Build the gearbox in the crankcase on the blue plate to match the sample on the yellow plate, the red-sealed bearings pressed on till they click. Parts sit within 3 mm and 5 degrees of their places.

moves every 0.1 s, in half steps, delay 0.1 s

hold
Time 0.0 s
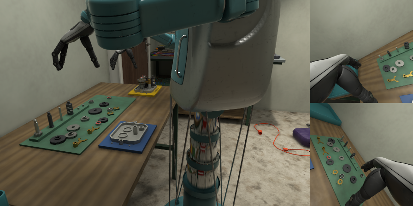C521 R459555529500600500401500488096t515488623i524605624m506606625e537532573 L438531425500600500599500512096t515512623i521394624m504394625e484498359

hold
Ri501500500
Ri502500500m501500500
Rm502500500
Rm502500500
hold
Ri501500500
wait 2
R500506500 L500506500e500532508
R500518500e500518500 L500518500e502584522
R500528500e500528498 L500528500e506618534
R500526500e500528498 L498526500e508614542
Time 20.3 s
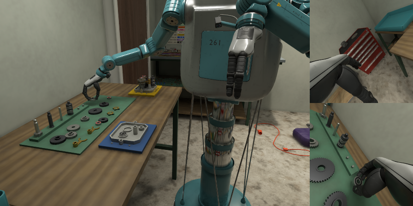C521 R411601535498600500401498487026t515526624i524567626m506566625e502537565 L550536380500600500539500592096t515512623i521394624m504394625e623523393

R558500402
R558498402
R558498402
R558498400
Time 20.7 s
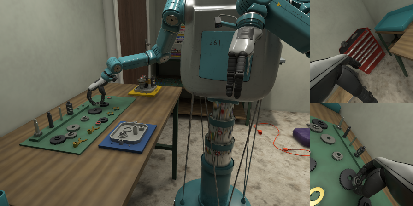C521 R423601515498600500401498487026t515526624i524567626m506566625e509546558 L550536380500600500539500592096t515512623i521394624m504394625e623523393

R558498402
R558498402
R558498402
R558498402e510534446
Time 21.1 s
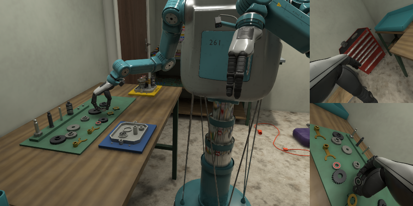C521 R435600495498600500401498487026t515526624i524567626m506566625e514555547 L550536380500600500539500592096t515512623i521394624m504394625e623523393

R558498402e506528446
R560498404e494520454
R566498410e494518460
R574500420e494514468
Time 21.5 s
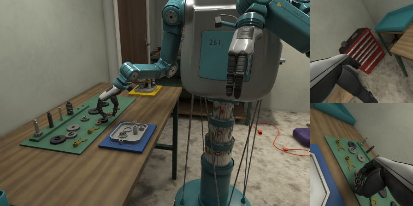C521 R448600475498600500401498487018t516530623i523564625m506563624e514560538 L550536380500600500539500592096t515512623i521394624m504394625e623523393

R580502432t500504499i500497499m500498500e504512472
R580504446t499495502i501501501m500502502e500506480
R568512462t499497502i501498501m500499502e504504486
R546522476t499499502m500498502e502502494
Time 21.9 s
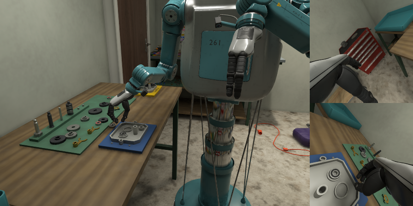C521 R464600461498600500401498487014t516533623i523561625m506563625e514561533 L550536380500600500539500592096t515512623i521394624m504394625e623523393

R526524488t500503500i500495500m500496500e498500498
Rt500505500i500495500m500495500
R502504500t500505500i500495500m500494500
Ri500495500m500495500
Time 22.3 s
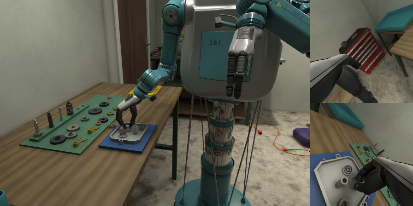C521 R469604459498600500401498487007t515535624i524556626m506558625e514561533 L550536380500600500539500592096t515512623i521394624m504394625e623523393

R500500500t500504500i500495500m500494500
R500496500t500498500i500502500m500503500
R500480500t500492500i500511500m500510500
R498462500t500486500i501517501m500516500
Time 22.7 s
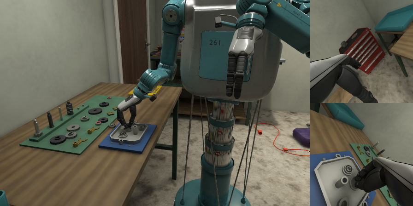C521 R469603459498600500401498487002t515537624i524553626m506555625e514561533 L550536380500600500539500592096t515512623i521394624m504394625e623523393

R492460502500492500500t500483500i500519500m500518500
R482474504500480500500m500512500
R474488508500470500500
R470496510500466500500
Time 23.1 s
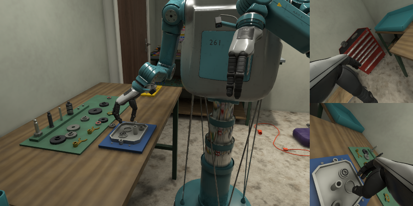C521 R466597460498600499403498478039t515520624i524574626m506574626e509559537 L550536379500600500539500592096t515512623i521394624m504394625e623523393

R470500512500464500500
R470502512500462500500
R472502514500462500500e446454548
R472502516500462500500
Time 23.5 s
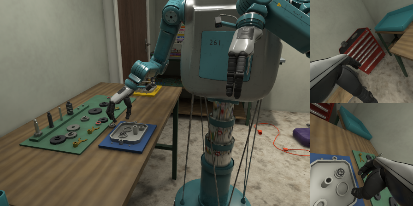C521 R460597462498600499412498453041t515519624i524575626m506575626e499552547 L550536380500600500539500592096t515512623i521394624m504394625e623523393

R474504518500462500500
R476506520500462500500
R478504520500462500500
R478504522500462500500
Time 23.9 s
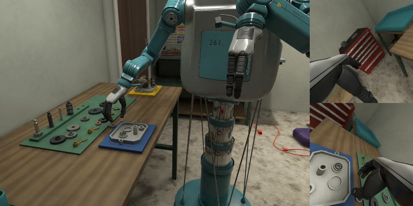C521 R455597465498600499426498433041t515518624i524575626m506575626e491543553 L550536380500600500539500592096t515512623i521394624m504394625e623523393

R480506524498464498500
R480508526498464498500
R482508526500462500500
R482506526500462500500
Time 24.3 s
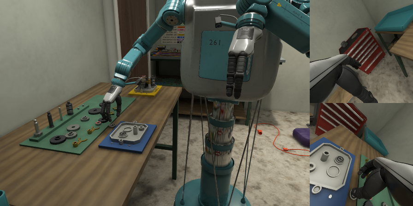C521 R451599471499600498450498414041t515518624i524575626m506575626e478525559 L550536380500600500539500592096t515512623i521394624m504394625e623523393

R482506526500462500500
R482506524500464500500
R488506514500476500500
R496502504
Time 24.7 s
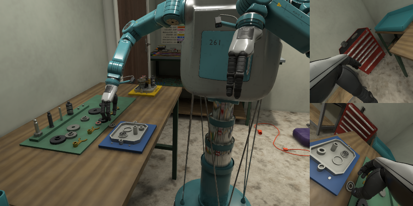C521 R447600476499600498474498403041t515518624i524575626m506575626e465508555 L550536380500600500539500592096t515512623i521394624m504394625e623523393

hold
hold
hold
Re510514506
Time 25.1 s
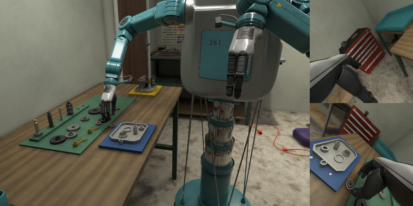C521 R447600476499600498475498403041t515518624i524575626m506575626e465508555 L550536380500600500539500592096t515512623i521394624m504394625e623523393

Re522528514
R500500502e534542520
Re544552522
Re552562518
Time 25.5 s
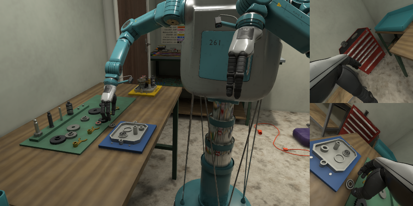C521 R447600476500600498475498403041t515518624i524575626m506575626e471516559 L550536380500600500539500592096t515512623i521394624m504394625e623523393

Re558568512
Re560572504
Re564576496
Re564574488
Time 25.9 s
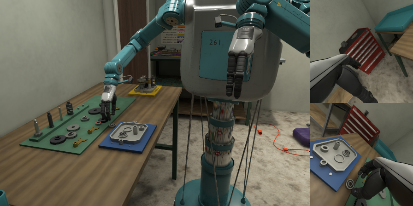C521 R447600476500600498475498403041t515518624i524575626m506575626e484530560 L550536380500600500539500592096t515512623i521394624m504394625e623523393

Re542550488
hold
hold
hold
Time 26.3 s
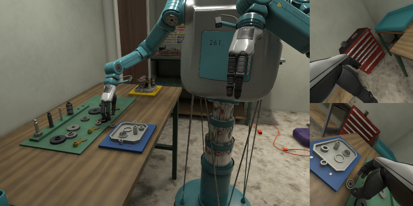C521 R447600476500600498475498403041t515518624i524575626m506575626e489537559 L550536380500600500539500592096t515512623i521394624m504394625e623523393

hold
R506526498500496500500
R510550496502492500500
R508554496502492500500
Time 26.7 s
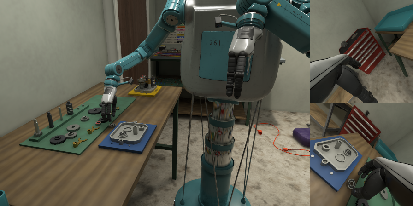C521 R448605476500600499478499402041t515518624i524575626m506575626e489538558 L550536380500600500539500592096t515512623i521394624m504394625e623523393

R502544496500496500500
R500526500
hold
hold
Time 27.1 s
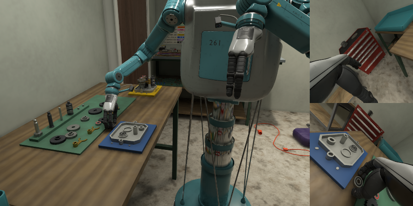C521 R448611475500600499480499402041t515518624i524575626m506575626e489539556 L550536380500600500539500592096t515512623i521394624m504394625e623523393

Rt500504500i500496500m500497500
Rt500506500i500494500m500494500
Ri500494500
Rt500505500i500494500m500494500
Rt500504500i500494500m500494500
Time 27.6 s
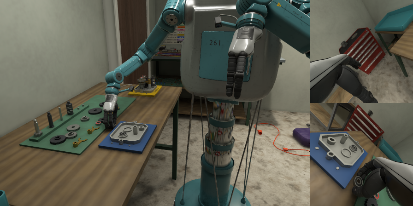C521 R448611475500600499480499402030t515524624i524569626m506569626e489539556 L550536380500600500539500592096t515512623i521394624m504394625e623523393

Rt500499500i500496500m500494500
Rt500503499i499498499m500499499
Rt500509498i499497499m500498498
R500498500t501513497m500498498
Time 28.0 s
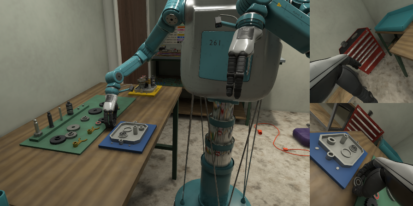C521 R448611475500600499480499402027t515524624i524566626m506566626e489539556 L550536380500600500539500592096t515512623i521394624m504394625e623523393

R500480498t501511498i500496499
R500462498i499494498m500495498
R500458492500508500500
R502466486500518500500
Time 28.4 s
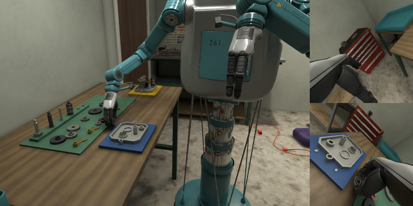C521 R448606475500600499479499402026t515526624i524566625m507567625e489538557 L550536380500600500539500592096t515512623i521394624m504394625e623523393

R504476480500530500500
R506484476500536500500
R510488474500540500500
R514492476500540500500
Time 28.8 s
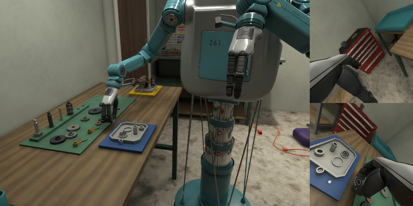C521 R449602471500600499459499409026t515525624i524566625m507566625e496545554 L550536380500600500539500592096t515512623i521394624m504394625e623523393

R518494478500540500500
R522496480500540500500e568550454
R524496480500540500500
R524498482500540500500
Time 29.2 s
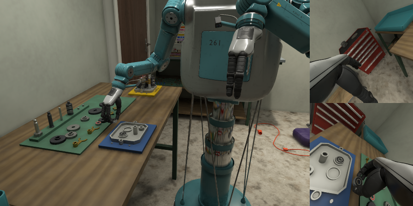C521 R453600466500600499434499425026t515525624i524566625m507566625e510556545 L550536380500600500539500592096t515512623i521394624m504394625e623523393

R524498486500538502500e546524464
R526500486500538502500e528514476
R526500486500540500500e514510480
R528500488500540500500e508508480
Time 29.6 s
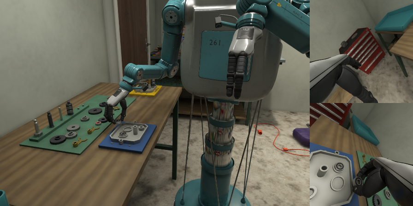C521 R458600463499600499416498446018t516530623i523562624m507564624e517560539 L550536380500600500539500592096t515512623i521394624m504394625e623523393

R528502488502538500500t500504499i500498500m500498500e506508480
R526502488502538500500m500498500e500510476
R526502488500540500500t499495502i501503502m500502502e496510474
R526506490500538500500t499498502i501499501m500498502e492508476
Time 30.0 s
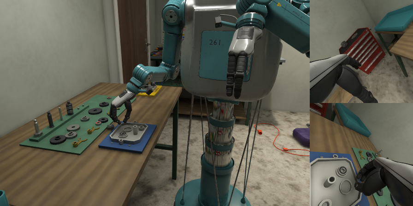C521 R464600461499600500404499472010t516536622i523560624m506561624e518561534 L550536380500600500539500592096t515512623i521394624m504394625e623523393

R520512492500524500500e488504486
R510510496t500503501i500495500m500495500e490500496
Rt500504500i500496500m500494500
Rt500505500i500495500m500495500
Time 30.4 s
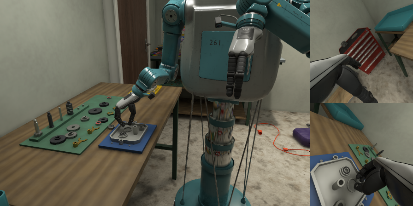C521 R467602460498600500401498486009t515534624i524558625m506558625e516562533 L550536380500600500539500592096t515512623i521394624m504394625e623523393

R500500500500500500500t500505500i500495500m500495500
R500496500t500496500i500505500m500505500
R500480500t500489500i500512500m500512500e482498504
R496466502500496500500t500484500i500517500m500517500e474496506
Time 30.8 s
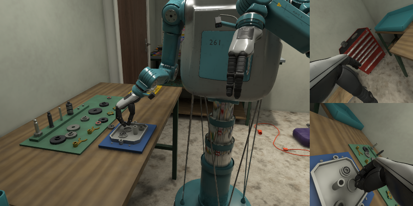C521 R467601460498600500401498487006t515536624i524557625m507557625e515562533 L550536380500600500539500592096t515512623i521394624m504394625e623523393

R486472504500486500500t500485500i500515500m500515500e468488518
R478486506500474500500
R474496508500464500500
R474498510500462500500m500502500
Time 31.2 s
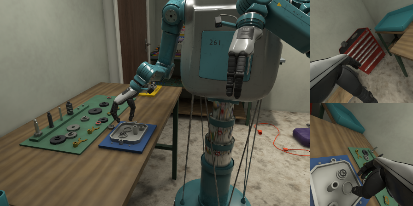C521 R464596460498600500404498474039t515520624i524574625m507574625e507558539 L550536380500600500539500592096t515512623i521394624m504394625e623523393

R474500510500462500500i500501500
R474502510500462500500
R474504512500462498500
R476504514500462498500
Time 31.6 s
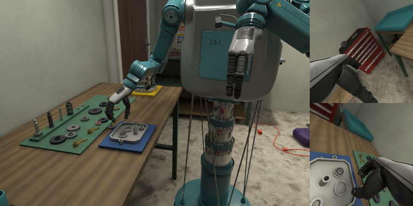C521 R459597462498600500414498448041t515519624i524575625m507575626e498550548 L550536380500600500539500592096t515512623i521394624m504394625e623523393

R476504514500462500500
R478504514498462500500
R478504516498464500500
R478504518500464500500
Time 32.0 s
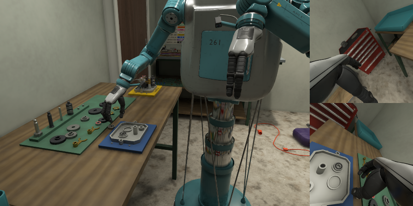C521 R454598465499600499432499427041t515519624i524575625m507575626e488539555 L550536380500600500539500592096t515512623i521394624m504394625e623523393

R478506518500462500500
R478506520500462500500
R480508520500462500500
R480506520500462500500
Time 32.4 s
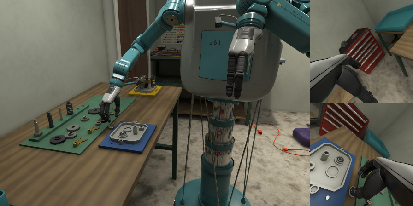C521 R450599469499600499454499411041t515519624i524575625m507575626e476525558 L550536380500600500539500592096t515512623i521394624m504394625e623523393

R480506520500462498500
R482506516500466498500
R490504508500480500500
hold
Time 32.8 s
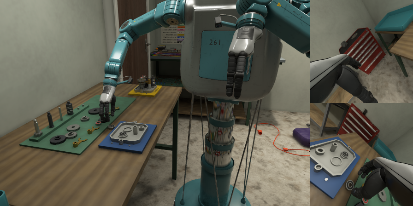C521 R446600473500600499478499402041t515519624i524575625m507575626e463508552 L550536380500600500539500592096t515512623i521394624m504394625e623523393

hold
R500500502
hold
hold
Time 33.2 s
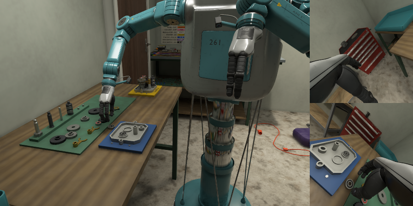C521 R446600473500600499479499402041t515519624i524575625m507575626e463508552 L550536380500600500539500592096t515512623i521394624m504394625e623523393

Re510514508
R500500500e526534518
Re538548524
Re546558522
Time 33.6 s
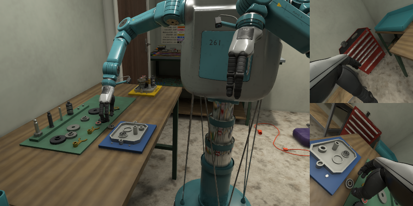C521 R446600473500600499479499402041t515519624i524575625m507575626e467513555 L550536380500600500539500592096t515512623i521394624m504394625e623523393

Re552566518
Re556570512
Re560572506
Re562574496
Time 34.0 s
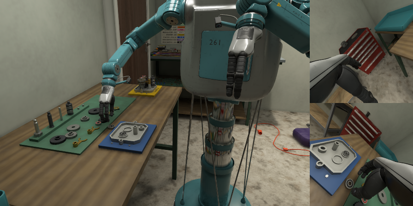C521 R446600473500600499479499402041t515519624i524575625m507575626e478528558 L550536380500600500539500592096t515512623i521394624m504394625e623523393

Re550558492
hold
hold
hold
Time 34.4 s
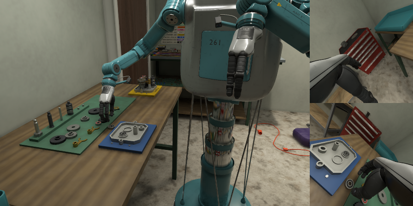C521 R446600473500600499479499402041t515519624i524575625m507575626e485535557 L550536380500600500539500592096t515512623i521394624m504394625e623523393

hold
R508526498
R514550496
R512556496
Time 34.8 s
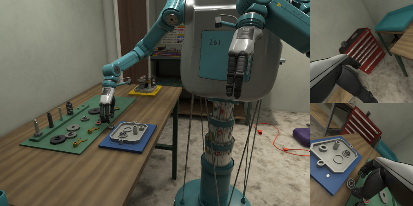C521 R447604473500600499479499402041t515519624i524575625m507575626e485536556 L550536380500600500539500592096t515512623i521394624m504394625e623523393

R506544498
R502526500
hold
hold
